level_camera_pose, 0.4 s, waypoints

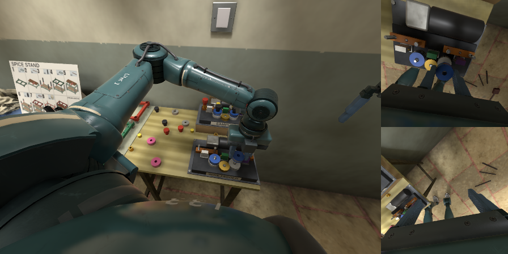R 458 216 226, 0 100 0, 81 0 -58, 110. L 167 377 250, 0 100 0, 99 0 -16, 40. Base. Camera 479, 0 69 72, 100 0 0
R615554307500600500581500442110 L542594313500600500599500484040 B500500500

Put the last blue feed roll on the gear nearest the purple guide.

L542595313500600500599500483036
